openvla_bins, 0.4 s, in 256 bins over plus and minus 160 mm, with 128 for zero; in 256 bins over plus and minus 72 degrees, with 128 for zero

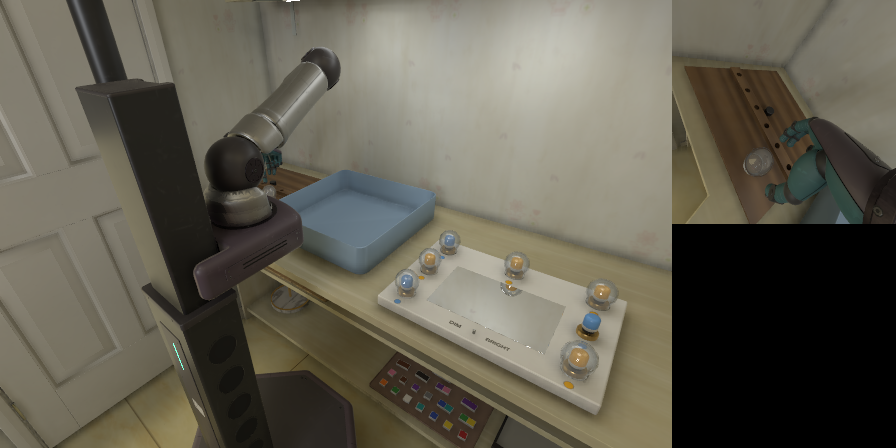R -251 -180 1336, 6 87 49, 14 -49 86, 66, tips 15 6 124, 24 87 125, 7 87 126, -10 40 66, -22 39 59. Base. Camera 606, -5 -87 -49

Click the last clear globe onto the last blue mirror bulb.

126 133 134 128 127 128 176 128 128 128 128 128 128 128 128 128 128 128 128 128 128 128 128 128 128
